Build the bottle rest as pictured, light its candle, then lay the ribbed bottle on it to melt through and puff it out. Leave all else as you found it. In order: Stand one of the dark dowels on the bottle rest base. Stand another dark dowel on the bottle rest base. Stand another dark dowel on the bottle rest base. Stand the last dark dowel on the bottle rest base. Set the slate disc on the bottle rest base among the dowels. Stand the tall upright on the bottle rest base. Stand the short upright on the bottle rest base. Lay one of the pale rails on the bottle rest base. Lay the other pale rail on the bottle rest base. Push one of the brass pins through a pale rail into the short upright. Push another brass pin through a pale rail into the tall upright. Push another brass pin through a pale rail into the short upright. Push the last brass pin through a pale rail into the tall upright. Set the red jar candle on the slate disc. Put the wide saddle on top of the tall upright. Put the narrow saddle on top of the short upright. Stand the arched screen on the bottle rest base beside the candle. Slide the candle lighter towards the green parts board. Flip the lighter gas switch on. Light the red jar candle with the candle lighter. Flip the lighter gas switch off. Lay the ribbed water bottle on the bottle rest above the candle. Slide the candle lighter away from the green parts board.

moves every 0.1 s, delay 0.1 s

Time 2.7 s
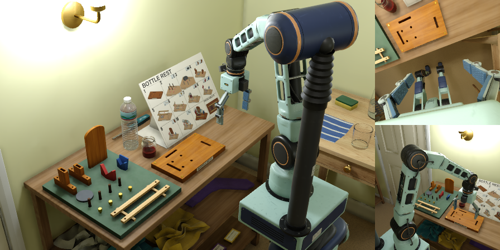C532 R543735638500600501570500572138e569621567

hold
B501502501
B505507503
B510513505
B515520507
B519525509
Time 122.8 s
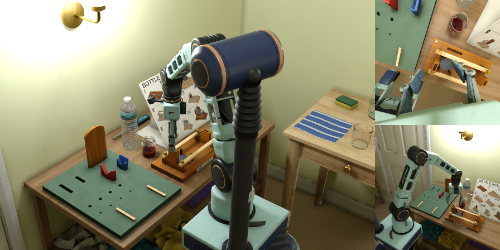C532 R485761636499600500496500600088e516641570

R492500509500482500500
R492501509500481500500
R491500509501481500500
R491500509501481500500
R491500509500482500500
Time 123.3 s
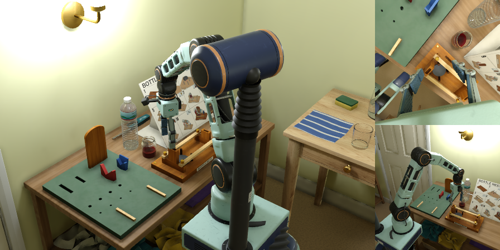C532 R480761641500600501461499592088e515643575

R491500509500482500500
R491500509500481500500
R492500509500482500500e496505507
R492500509500482501500
R491501508500481500500
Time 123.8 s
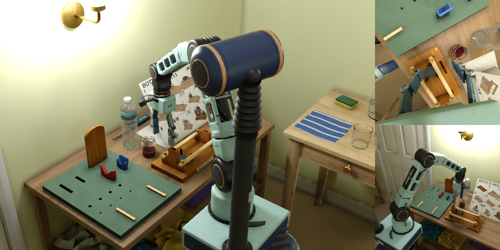C532 R475761646499600500431499572088e514646580

R492500509500482500500
R491500509500482500500
R491500509501481500500
R491501509501481500500
R491500509500482500500
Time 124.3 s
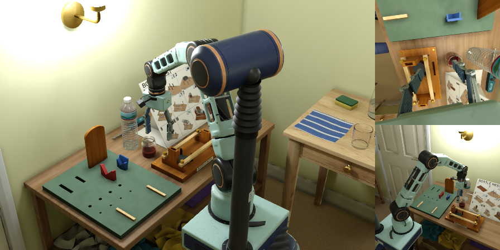C532 R470761651500600501410500543088e513650585

R492500509500482500500
R492500509500482501500
R491500509500481501500
R491500509500481500500
R491500509500482500500
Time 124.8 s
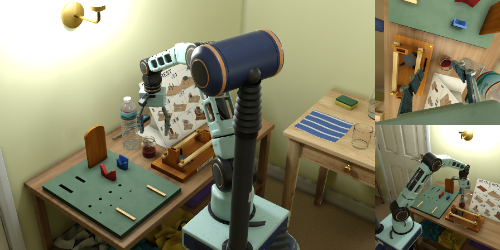C532 R465761656500600500400500508088e513654591

R491500508500482500500
R492500509501481500500
R491501509500482500500
R492502509500483500500
R492506508500484500500
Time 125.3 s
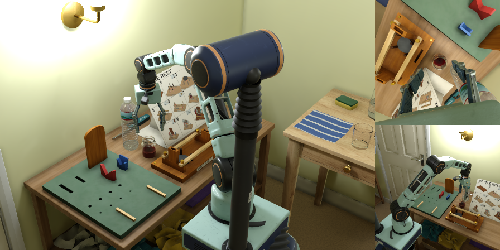C532 R461761661500600500404500473088e511660596

R495509505500488500500
R498512502
R499510501
R500505500
R500501500
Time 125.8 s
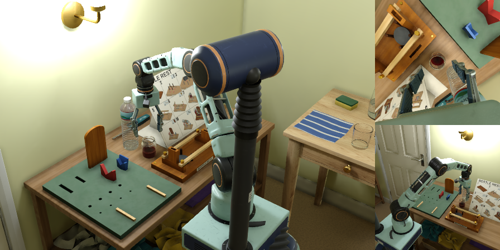C532 R459766662500600500407500463088e510663599

hold
hold
R500504497
R501509494
R501517495
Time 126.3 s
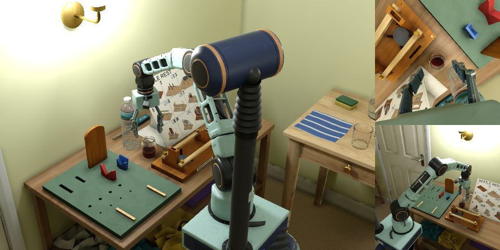C532 R459768661500600500407500463088e511663598

R500523498
R500526500
R500524500
R500517500
R500511500
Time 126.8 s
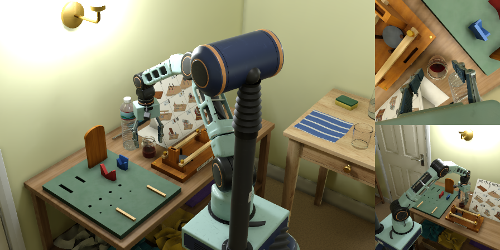C532 R459780660500600500407500463088e509667602

R500504500
hold
hold
R500500500500500500460
R500500500500500500460
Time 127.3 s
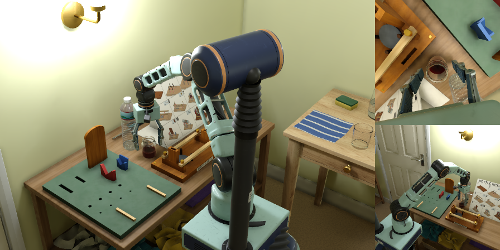C532 R459781660500600500407500463087e509668602

R500500500500500500460
R500500500500500500460
R500500500500500500460
R500500500500500500490
R500496500500500500490
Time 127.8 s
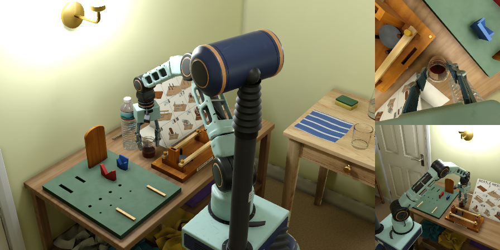C532 R459781660500600500407500463061e509668602

R500489500500500500490
R500475500
R500460500
R500452500
R500450500
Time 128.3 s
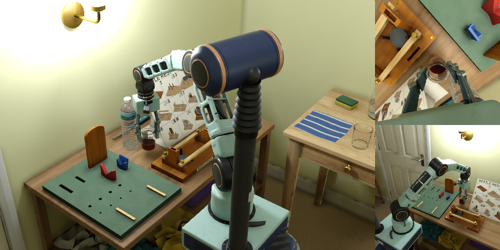C532 R459765660500600501407500463060e511661597

R505457498500504500500
R511468495500510500500
R517482492499514500500
R519492490499517500500
R521498489500518500500
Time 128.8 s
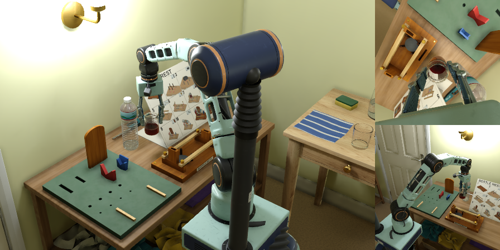C532 R466751657499600500402499482060e516653590

R521499489500518499500
R520499490500518499500
R520500490500518500500
R521500489500517500500
R521499489499517500500
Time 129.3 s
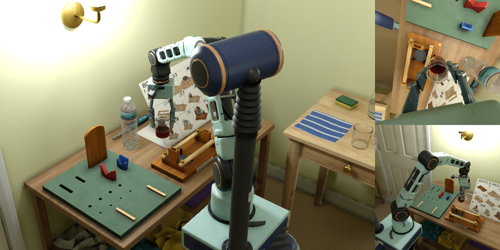C532 R478751651500600501401499517060e520646582

R520499489499518500500
R521500490500518499500
R520499490500517499500
R520499490500517500500
R519502490500517500500
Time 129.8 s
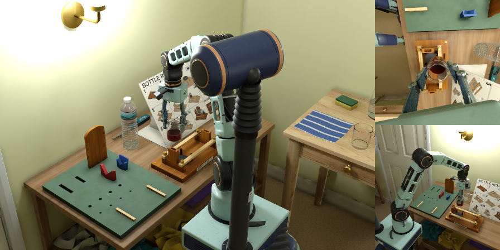C532 R489751645500600500413499549060e524641575

R517506491499515500500
R512514494499510499500
R506524497500505499500
R501526499
R499520500
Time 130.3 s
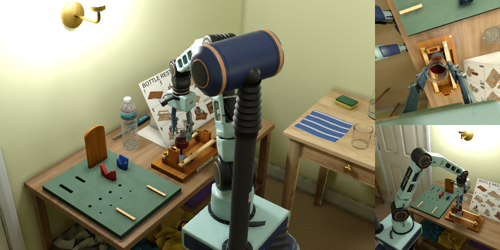C532 R494760642500600500422500563060e524642576

R500511500
hold
hold
hold
hold
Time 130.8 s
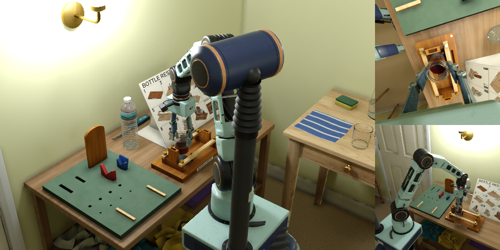C532 R494763642500600500422500562060e524642577

R500504500
R500509500500499501500
R500513500
R500513500
R500513500
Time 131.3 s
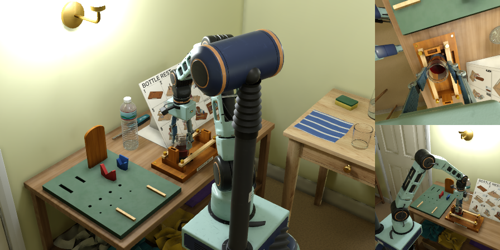C532 R494768643499600500421499562060e523644580

R500514500
R500512500
R500509500
R500505500
hold
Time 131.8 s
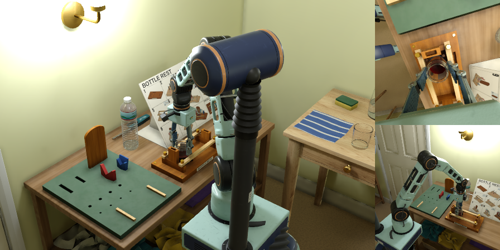C532 R494774643499600500421500562061e522646583

hold
R501501500500500500513
hold
hold
hold
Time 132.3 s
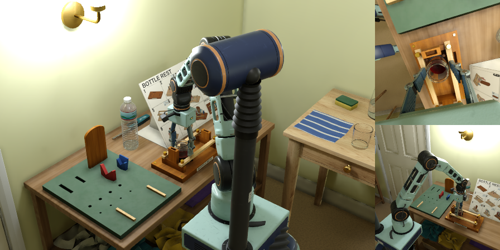C532 R494774643499600500421500562074e522646583

R500495500
R500487500
R499476500
R499467500
R494468498500500500514
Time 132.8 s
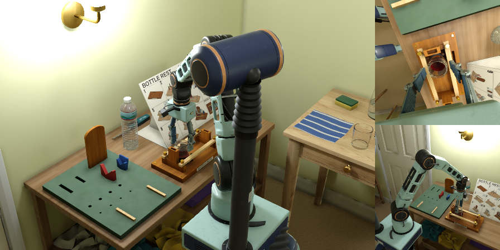C532 R494764643499600500421499562074e524643578

R485478494
R472489489
R460496486
R451500483
R449501481
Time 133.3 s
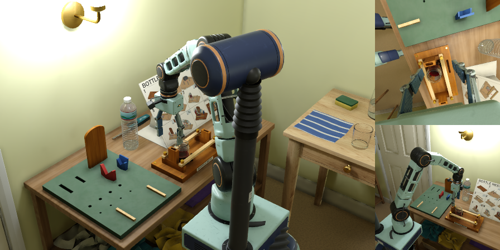C532 R477758636500600500421500562088e519642574

R449500481
R449500482
R449500481
R449500481
R450500482
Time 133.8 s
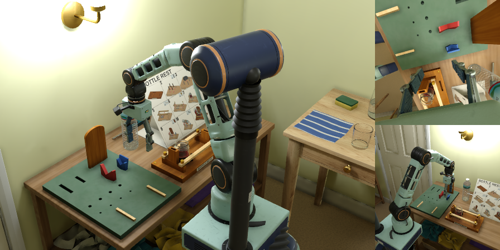C532 R449758626500600500421500562088e506646575

R449500481501500501500
R453502483e473511497
R458505484
R469513489
R483524494
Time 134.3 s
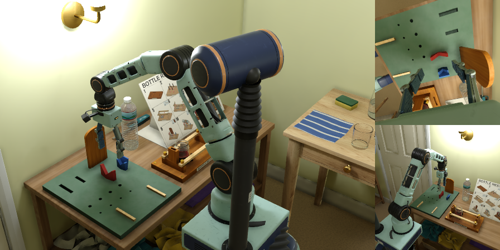C532 R425761617500600501422499562088e492653575

R493527498
R498521499
R500511500
R501504501
R501501501
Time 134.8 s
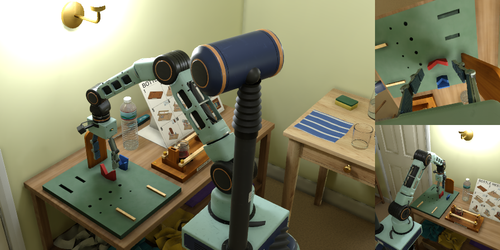C532 R423770616499600501422499562088e489656577

hold
hold
R500506500
R500513500
R500520500
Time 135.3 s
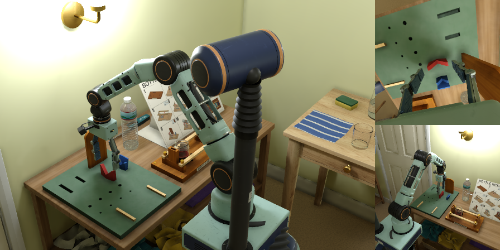C532 R423773616499600500422499562088e488657578

R500523501499500500500
R500520500
R500512501
R500505500
R500501500
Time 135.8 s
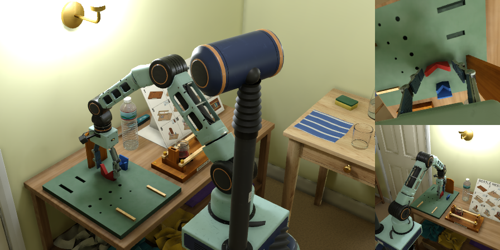C532 R423781617499600499422500562088e486661580

hold
R500500500500500500460
R500500500500500500460
R500500500500500500460
R500500500500500500460
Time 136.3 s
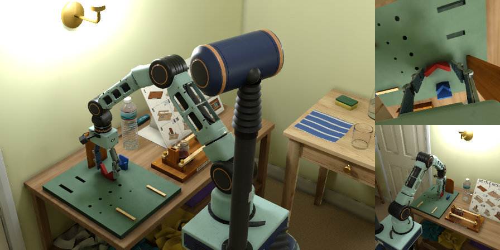C532 R423781617499600500422499562070e486661580

R500500500500500500460
R500500500500500500490
R500498500500500500490
R500492500500500500490
R500482500
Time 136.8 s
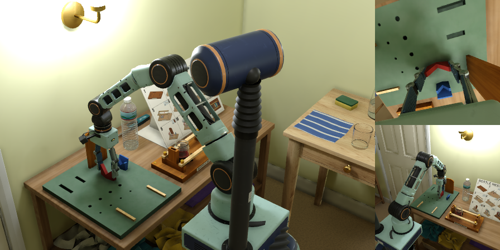C532 R423780617499600500422499562069e486660580

R501468500
R502456501
R507450502
R513450503
R523455505
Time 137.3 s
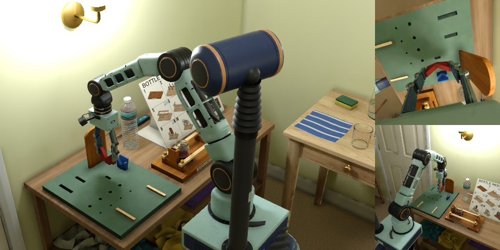C532 R426756617499600500421499562069e495651574

R533462508
R541472511
R546481512
R550490513
R551496513
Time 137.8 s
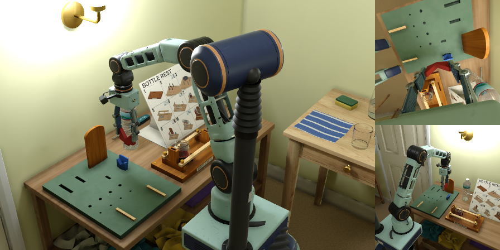C532 R449742623498600500421499562069e510641568

R551499513
R550499513
R551500514
R550501513
R542504510
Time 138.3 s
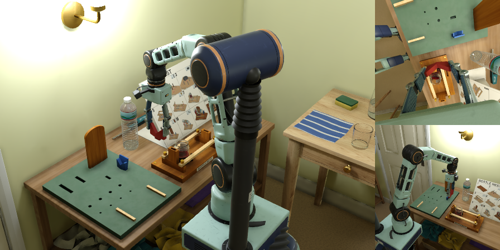C532 R477742630499600500421499562069e522636563

R532508508
R518511505
R507511502
R501507501
R500502500
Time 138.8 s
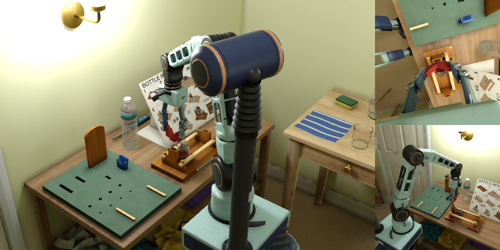C532 R486747633499600500421499562069e523637564

hold
hold
R500505500
R500511500501500499500
R500514500
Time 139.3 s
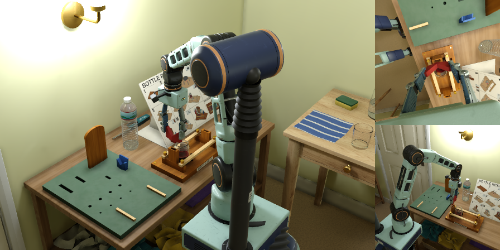C532 R486749633500600500421500562069e523637565

R500514500
R499514500
R499514500
R500513500
R501511499
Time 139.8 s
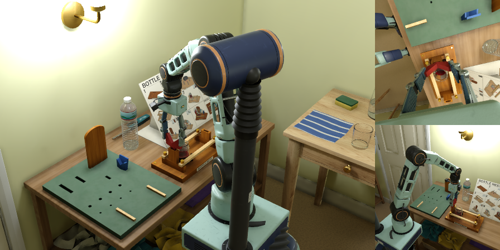C532 R486756633500600501421500562069e522638568

R500510500
hold
hold
R500500500500500500513
hold
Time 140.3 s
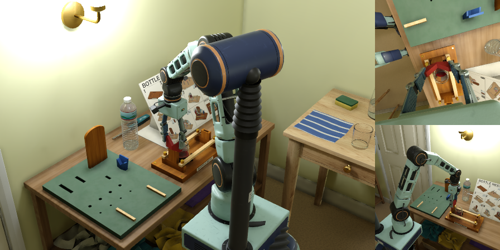C532 R486759633500600501421500562069e521639569

hold
hold
R500498500
R500491501
R500483501
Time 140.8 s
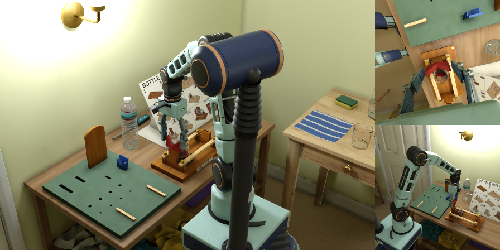C532 R486757633500600501421500562082e522638568

R499476500
R497473499500500500482
R486480499
R473491499
R459499500
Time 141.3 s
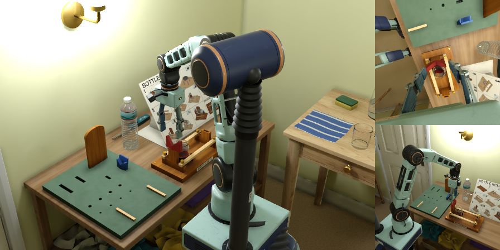C532 R480746633500600501421499562064e521637565

R450500499
R446501499
R446501498
R445500498500500501500
R447501499
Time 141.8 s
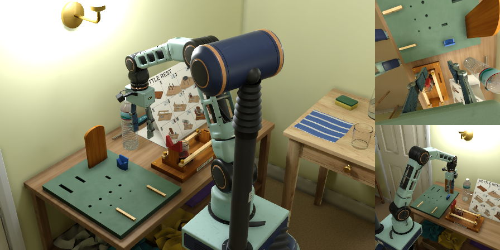C532 R451746632500600500422500562064e508644573

R455504499
R465509499
R479523500500500501500
R491537500
R498542500
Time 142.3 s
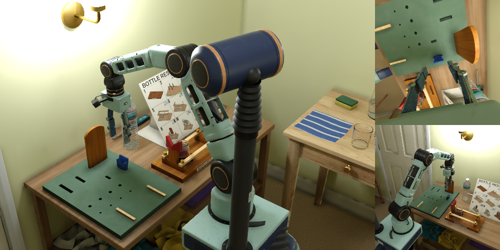C532 R435757631500600500422500562064e497653580

R501539500
R501530500
R501518500
R500507500
hold
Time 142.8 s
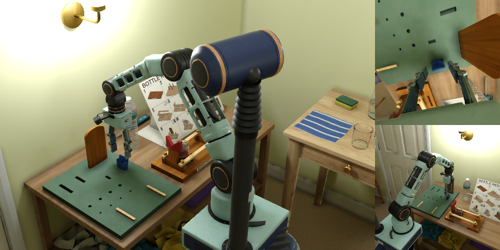C532 R435770631500600500422500562064e495657583

R500500500
hold
R500501500
R500507500
R500515500
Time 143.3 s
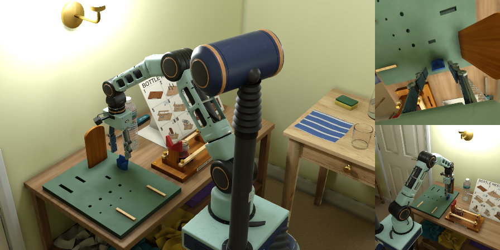C532 R435771631499600500422499562064e494657584

R500524501
R500528501
R500523500
R500515500
R500507500
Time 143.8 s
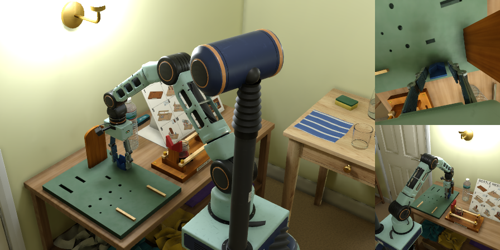C532 R435783632500600500422500562064e491663587

hold
hold
R500499500500500500460
R500499500500500500460
R500500500500500500460
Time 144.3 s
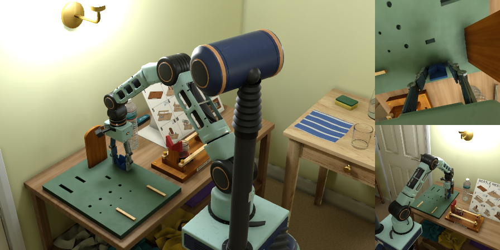C532 R435784632500600500422500562056e491663587

R500500500500500500460
R500500500500500500460
R500500500500500500490
R500499500500500500490
R500492500500500500490
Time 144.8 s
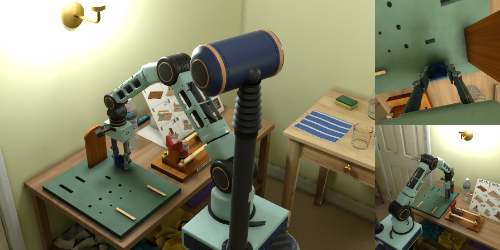C532 R435784632500600500422500562045e491663587

R500482500
R502468501
R506456503
R513452507
R521454510
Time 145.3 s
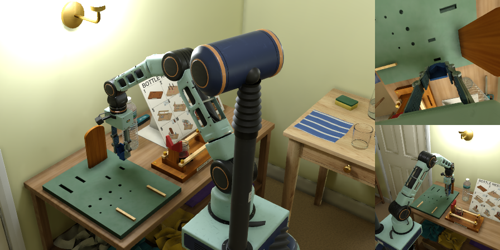C532 R438765633499600501421499562045e498654582

R530463515
R537471519
R543481522
R546490523
R547496524
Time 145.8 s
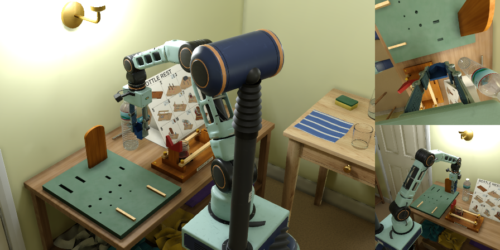C532 R459751644499600500421499562045e510648580

R547499524
R547500524
R548500525
R548500525
R547500524e513503507
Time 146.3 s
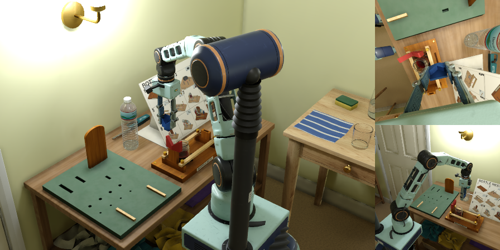C532 R485750657499600500421499562045e521647584

R548500524
R546500524
R547500524
R545501523
R538504519
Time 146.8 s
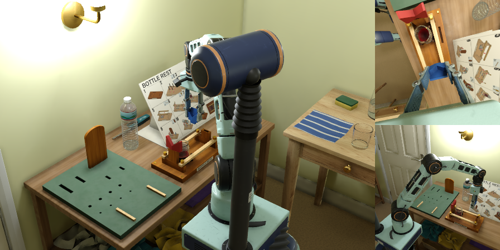C532 R511751670499600500421500562045e529650590

R529508515
R518511509
R507512503
R501507501
hold
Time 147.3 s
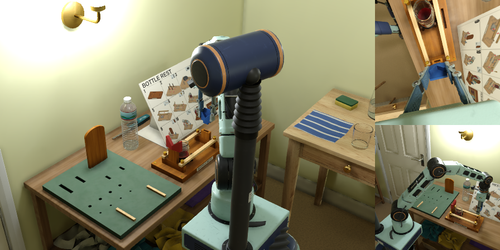C532 R520756675500600500421500562045e532654594

hold
R501505499500501500500
R501510500
R501514500
R500515500
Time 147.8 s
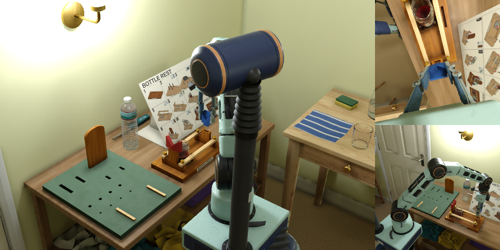C532 R520759675500600500422500563045e532655595

R500515500
R500515500
R500514500
R500511500
R500506500
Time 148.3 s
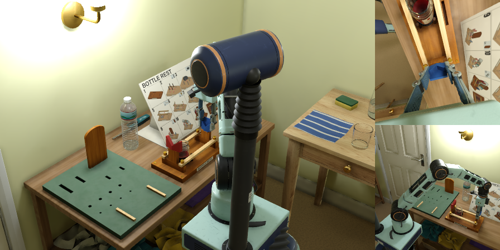C532 R520767675500600500422500563045e532657597

hold
hold
R500501500500500501513
hold
R500500500500500500500
